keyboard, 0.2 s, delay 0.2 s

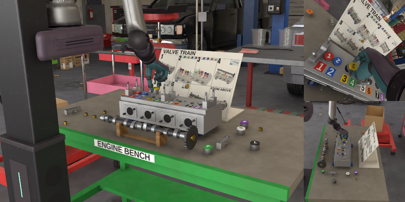R 3 350 1449, 0 100 0, 59 0 80, 15, tips 15 26 124, 15 67 125, 7 45 62, -10 42 56, -22 42 51. Base. Camera 499, -1 27 96, 100 3 0

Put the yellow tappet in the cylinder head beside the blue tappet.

> f6 s2 x15
